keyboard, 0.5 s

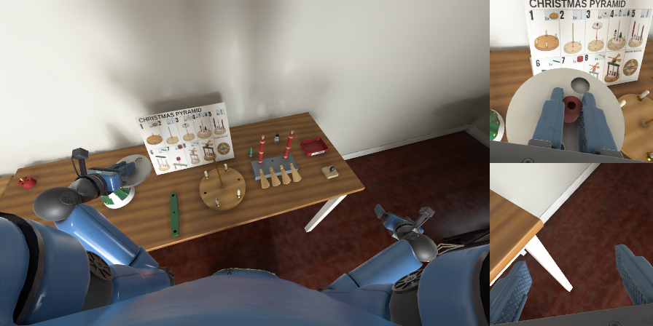R 585 711 264, 38 64 67, 87 0 -50, 94. L -395 508 354, 9 55 83, 99 0 -11, 20. Base. Head 3 54. Camera 827, 0 81 59, 100 0 0

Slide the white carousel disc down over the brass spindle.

L> x20 B 3 -1 0.0
